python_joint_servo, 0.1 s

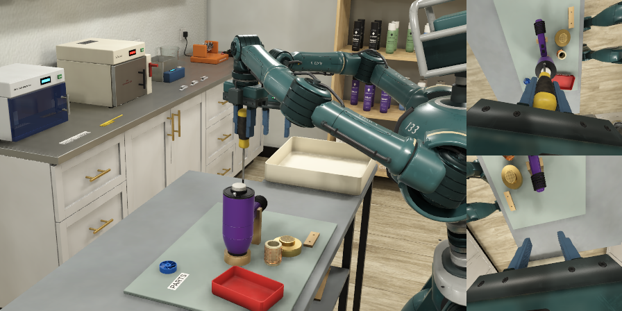R joints 113 47 -102 90 -75 96 -43, 494 -258 1113, 0 -1 -100, 100 -8 0, 52. L joints 113 1 -94 53 -69 101 -63, 525 -14 1183, 1 -1 -100, -89 46 -1, 29. Torso joints 430. Base. Camera 143 1372 1622, 27 -90 -33, -96 -29 2
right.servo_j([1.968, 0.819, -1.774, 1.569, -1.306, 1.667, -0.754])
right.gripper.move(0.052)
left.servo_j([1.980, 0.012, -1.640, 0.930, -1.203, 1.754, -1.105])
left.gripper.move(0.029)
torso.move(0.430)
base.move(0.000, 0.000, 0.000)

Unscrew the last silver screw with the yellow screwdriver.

left.servo_j([1.960, 0.008, -1.599, 0.925, -1.246, 1.779, -1.587])
left.gripper.move(0.001)
